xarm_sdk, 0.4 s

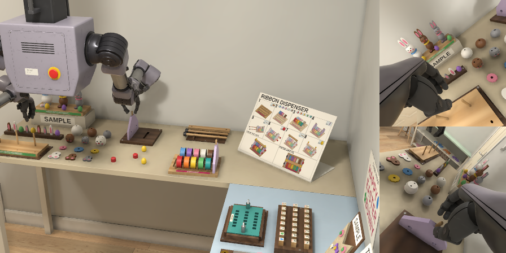R 568 -95 943, -1 2 -100, -4 100 2, 24, tips 15 27 124, 22 66 126, 5 66 125, -11 40 66, -27 38 59. L 313 324 975, 0 0 -100, -100 0 0, 20, tips 15 -30 125, 22 -65 126, 5 -64 125, -11 -40 67, -27 -37 59. Base. Camera -1583 -865 1849, 90 19 -40, 21 -98 0
right.set_servo_cartesian([568.3, -95.4, 943.3, 178.6, -0.3, -177.6])
right.set_gripper_position(213)
right.move_thumb(14.8, 27.2, 124.5)
right.move_index(22.2, 66.4, 125.6)
right.move_middle(5.0, 66.2, 125.1)
right.move_ring(-11.3, 39.7, 65.6)
right.move_little(-27.1, 37.9, 59.1)
left.set_servo_cartesian([312.6, 323.6, 974.8, -180.0, 0.1, -90.0])
left.set_gripper_position(177)
left.move_thumb(15.2, -29.5, 124.6)
left.move_index(22.0, -64.6, 125.6)
left.move_middle(5.0, -64.4, 125.2)
left.move_ring(-11.3, -39.9, 66.5)
left.move_little(-27.0, -37.4, 59.4)
base.move(0.0, 0.0, 0.0)

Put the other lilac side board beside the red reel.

right.set_servo_cartesian([568.8, -96.2, 937.8, 178.5, 0.1, -177.7])
right.set_gripper_position(217)
right.move_thumb(14.9, 27.3, 124.5)
right.move_index(21.8, 67.2, 125.8)
right.move_ring(-11.5, 40.5, 64.9)
right.move_little(-27.2, 37.9, 59.2)
left.set_servo_cartesian([312.5, 323.3, 974.8, -180.0, 0.0, -90.0])
left.set_gripper_position(179)
left.move_thumb(15.3, -29.4, 124.6)
left.move_index(22.1, -64.0, 125.8)
left.move_middle(5.0, -64.0, 125.4)
left.move_ring(-11.3, -40.7, 66.1)
left.move_little(-26.7, -37.5, 59.3)
base.move(0.0, -0.1, 0.0)
